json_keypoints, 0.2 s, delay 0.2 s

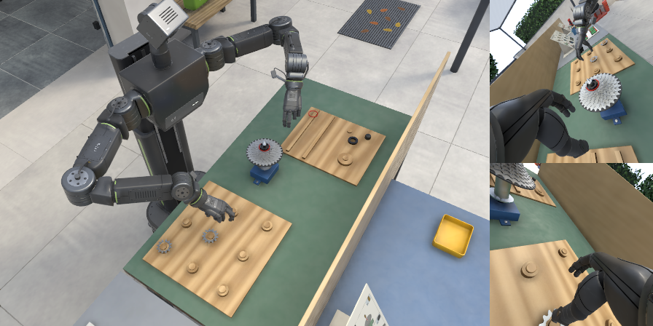R 493 -201 102, 1 1 -100, 84 54 2, 64, tips 12 1 104, 20 78 105, 5 78 105, -8 34 56, -18 33 50. L 448 219 214, 2 -1 -100, -54 84 -2, 49, tips 13 -8 104, 20 -70 105, 5 -70 106, -8 -33 56, -18 -33 50. Base. Camera 1067 -626 1259, -45 44 -78, 74 67 -4
{"right": {"points": [492.1, -202.2, 221.8, 458.0, -223.5, 101.2, 528.6, -177.9, 102.4], "thumb": [12.3, 1.0, 104.4], "index": [19.7, 77.6, 105.3], "middle": [5.2, 77.8, 105.2], "ring": [-7.9, 33.6, 55.9], "little": [-17.6, 32.9, 50.3]}, "left": {"points": [446.2, 219.8, 333.7, 429.4, 248.0, 213.1, 467.2, 189.7, 214.2], "thumb": [13.0, -8.2, 104.4], "index": [19.9, -70.2, 105.2], "middle": [5.0, -70.4, 105.7], "ring": [-8.4, -33.5, 55.7], "little": [-18.2, -32.9, 50.2]}, "base": [0.0, 0.0, 0.000]}

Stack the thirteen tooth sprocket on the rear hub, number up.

{"right": {"points": [480.9, -257.0, 169.1, 446.9, -275.6, 48.1, 519.9, -234.6, 50.2], "thumb": [12.1, 0.8, 104.4], "index": [19.8, 77.4, 105.3], "middle": [5.2, 78.0, 105.2], "ring": [-8.0, 34.3, 55.8], "little": [-17.4, 32.9, 50.7]}, "left": {"points": [452.9, 293.6, 331.4, 430.8, 319.8, 211.3, 476.8, 267.9, 211.5], "thumb": [13.1, -8.9, 104.4], "index": [19.9, -70.3, 105.3], "middle": [4.9, -70.6, 105.8], "ring": [-8.4, -33.4, 55.6], "little": [-17.7, -33.6, 49.6]}}
